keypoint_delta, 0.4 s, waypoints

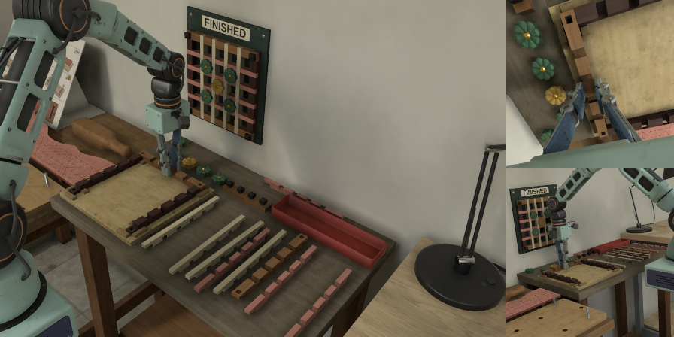R -180 689 1051, 0 100 0, -63 0 -77, 19. Base. Camera 725, 3 55 84, 100 -5 0

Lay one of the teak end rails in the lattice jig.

R500500500507500508493500492 B500500500
